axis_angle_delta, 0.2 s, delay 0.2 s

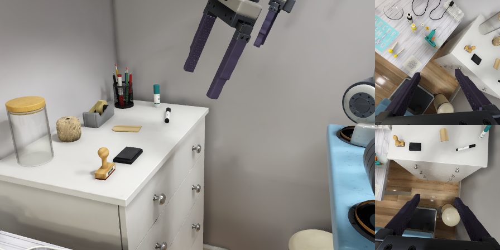R 573 -284 486, 36 6 -93, 1 -100 -6, 80. L 601 195 489, 39 1 -92, 67 -69 27, 80. Camera 442 724 622, 31 -88 -37, -95 -33 0

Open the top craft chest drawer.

right position: 0.6 -0.5 -1.2; rotation: 0.29 -0.84 -0.46 1.1; gripper: 5.8
